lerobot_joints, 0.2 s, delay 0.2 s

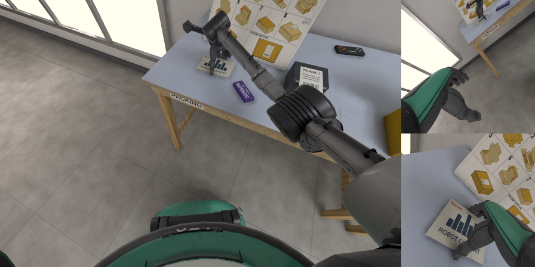R joints 69 6 -41 53 6 -77 56, 725 -130 794, 1 -1 -100, 89 -45 1, 96, tips 15 -12 123, 21 104 125, 4 104 125, -13 102 121, -28 99 105. L joints -18 35 70 123 89 -100 -41, 287 476 908, 8 -4 -100, -86 50 -9, 83, tips 14 2 124, 21 -96 125, 4 -96 125, -12 -96 121, -28 -97 106. Torso joints 186. Base. Head -5 50. Camera 157 -6 1212, 48 -6 -88, -8 -100 2
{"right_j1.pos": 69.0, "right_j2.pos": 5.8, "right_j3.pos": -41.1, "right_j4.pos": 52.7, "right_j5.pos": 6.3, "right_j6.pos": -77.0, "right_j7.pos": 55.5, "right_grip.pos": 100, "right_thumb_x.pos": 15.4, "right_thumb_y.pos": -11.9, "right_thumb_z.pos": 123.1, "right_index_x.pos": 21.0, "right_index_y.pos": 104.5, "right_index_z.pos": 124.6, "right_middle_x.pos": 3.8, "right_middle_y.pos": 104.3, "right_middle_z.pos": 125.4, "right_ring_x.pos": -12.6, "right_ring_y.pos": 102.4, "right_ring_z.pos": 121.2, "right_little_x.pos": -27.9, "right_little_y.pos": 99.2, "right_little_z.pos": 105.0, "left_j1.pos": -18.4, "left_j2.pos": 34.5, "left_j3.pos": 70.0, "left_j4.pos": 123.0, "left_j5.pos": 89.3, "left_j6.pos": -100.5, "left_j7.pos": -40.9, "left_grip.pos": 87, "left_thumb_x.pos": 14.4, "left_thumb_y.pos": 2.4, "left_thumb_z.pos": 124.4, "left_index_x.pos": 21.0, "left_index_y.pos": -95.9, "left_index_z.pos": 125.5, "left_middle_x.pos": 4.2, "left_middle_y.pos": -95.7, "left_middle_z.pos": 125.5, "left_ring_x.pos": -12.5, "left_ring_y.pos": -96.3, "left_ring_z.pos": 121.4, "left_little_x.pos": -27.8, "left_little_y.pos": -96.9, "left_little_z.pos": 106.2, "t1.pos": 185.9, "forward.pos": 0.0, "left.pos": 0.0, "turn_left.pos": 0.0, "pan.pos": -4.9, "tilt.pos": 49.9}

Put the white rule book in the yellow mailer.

{"right_j1.pos": 64.2, "right_j2.pos": 9.7, "right_j3.pos": -41.2, "right_j4.pos": 63.3, "right_j5.pos": 10.6, "right_j6.pos": -75.8, "right_j7.pos": 46.8, "right_grip.pos": 90, "right_thumb_x.pos": 13.5, "right_thumb_y.pos": -2.5, "right_thumb_z.pos": 125.2, "right_index_x.pos": 21.0, "right_index_y.pos": 101.8, "right_index_z.pos": 125.5, "right_middle_x.pos": 3.9, "right_middle_y.pos": 101.0, "right_middle_z.pos": 125.7, "right_ring_x.pos": -12.1, "right_ring_y.pos": 100.0, "right_ring_z.pos": 121.8, "right_little_x.pos": -28.3, "right_little_y.pos": 100.2, "right_little_z.pos": 104.5, "left_j1.pos": -18.4, "left_j2.pos": 34.6, "left_j3.pos": 70.0, "left_j4.pos": 122.9, "left_j5.pos": 89.3, "left_j6.pos": -100.5, "left_j7.pos": -40.9, "left_grip.pos": 87, "left_thumb_x.pos": 14.5, "left_thumb_y.pos": 2.4, "left_thumb_z.pos": 124.5, "left_index_x.pos": 20.9, "left_index_y.pos": -95.8, "left_index_z.pos": 125.4, "left_middle_x.pos": 4.2, "left_middle_y.pos": -95.9, "left_middle_z.pos": 125.5, "left_ring_x.pos": -12.4, "left_ring_y.pos": -96.4, "left_ring_z.pos": 121.4, "left_little_x.pos": -27.7, "left_little_y.pos": -96.7, "left_little_z.pos": 106.5, "t1.pos": 185.8, "forward.pos": 0.0, "left.pos": 0.0, "turn_left.pos": 0.0, "pan.pos": -4.9, "tilt.pos": 49.9}
